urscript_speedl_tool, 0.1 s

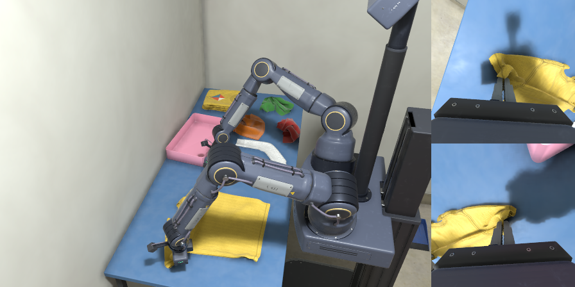R -50 1138 1236, -20 96 -22, 64 29 71, 3. L -159 1135 840, -4 96 29, -15 -30 94, 3. Base. Camera 1159, -2 60 80, 100 3 0

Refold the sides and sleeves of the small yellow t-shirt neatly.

speedl(in_tool([0.000, 0.000, 0.000, 0.00, 0.00, 0.00]), a=5) # right
rq_move(190) # right
speedl(in_tool([0.000, 0.000, 0.000, 0.00, 0.00, 0.00]), a=5) # left
rq_move(190) # left
set_base([0.000, 0.000, 0.00])
